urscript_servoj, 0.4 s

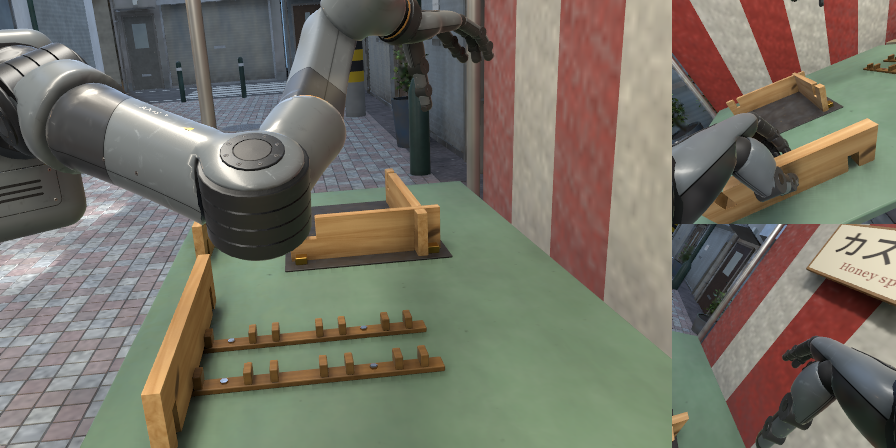R joints 18 71 -2 125 39 -61 45, 618 -328 1121, 51 0 -86, 86 0 51, 96, tips 17 -13 122, 29 106 123, 6 107 125, -18 107 121. L joints 8 83 -31 139 65 -31 28, 443 150 869, -6 -33 -94, -82 55 -14, 23, tips 17 -25 123, 25 -64 125, 6 -65 125, -14 -66 121. Torso joints 605. Base. Camera -115 -919 1196, 61 73 -30, 75 -66 -7
servoj([0.3080, 1.2324, -0.0379, 2.1735, 0.6740, -1.0580, 0.7817]) # right
rq_move(0) # right
set_thumb([0.017, -0.013, 0.122]) # right
set_index([0.029, 0.106, 0.123]) # right
set_middle([0.006, 0.107, 0.125]) # right
set_ring([-0.018, 0.107, 0.121]) # right
servoj([0.1314, 1.4570, -0.5470, 2.4181, 1.1360, -0.5435, 0.4832]) # left
rq_move(194) # left
set_thumb([0.017, -0.025, 0.123]) # left
set_index([0.025, -0.064, 0.125]) # left
set_middle([0.006, -0.065, 0.125]) # left
set_ring([-0.014, -0.066, 0.121]) # left
set_torso([0.605])
set_base([0.000, 0.000, 0.0000])

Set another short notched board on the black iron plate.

servoj([0.3084, 1.2323, -0.0386, 2.1736, 0.6731, -1.0580, 0.7821]) # right
servoj([0.1213, 1.4320, -0.5670, 2.4042, 1.1000, -0.5401, 0.4797]) # left
rq_move(254) # left
set_thumb([0.017, -0.031, 0.123]) # left
set_index([0.024, -0.056, 0.125]) # left
set_middle([0.006, -0.057, 0.125]) # left
set_ring([-0.014, -0.058, 0.121]) # left
set_base([0.000, 0.000, -0.0001])
